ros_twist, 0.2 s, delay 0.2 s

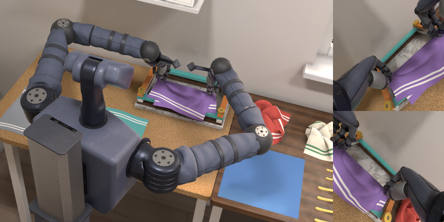R 635 -107 905, 0 0 -100, 90 43 0, 0, tips 16 37 125, 20 49 125, 5 49 125, -12 47 122, -27 74 109. L 582 77 903, -1 0 -100, -100 -7 1, 0, tips 16 -45 122, 20 -59 126, 4 -59 124, -12 -53 122, -28 -55 109. Base. Camera -729 -630 2144, 65 33 -69, 52 -85 8

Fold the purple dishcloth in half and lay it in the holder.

right_twist: {linear: {x: 0.064, y: 0.018, z: -0.035}, angular: {x: -0.02, y: -0.02, z: -0.04}}
right_gripper: {position: 0.000}
right_thumb: {thumb_x: 0.000, thumb_y: 0.000, thumb_z: 0.000}
right_index: {index_x: 0.000, index_y: 0.000, index_z: 0.000}
right_middle: {middle_x: 0.000, middle_y: 0.000, middle_z: 0.000}
right_ring: {ring_x: 0.000, ring_y: 0.000, ring_z: 0.000}
right_little: {little_x: 0.000, little_y: 0.000, little_z: 0.000}
left_twist: {linear: {x: 0.058, y: 0.013, z: -0.039}, angular: {x: 0.00, y: 0.00, z: 0.00}}
left_gripper: {position: 0.000}
left_thumb: {thumb_x: 0.000, thumb_y: 0.000, thumb_z: 0.000}
left_index: {index_x: 0.000, index_y: 0.000, index_z: 0.000}
left_middle: {middle_x: 0.000, middle_y: 0.000, middle_z: 0.000}
left_ring: {ring_x: 0.000, ring_y: 0.000, ring_z: 0.000}
left_little: {little_x: 0.000, little_y: 0.000, little_z: 0.000}
cmd_vel: {linear: {x: 0.000, y: 0.000}, angular: {z: 0.00}}
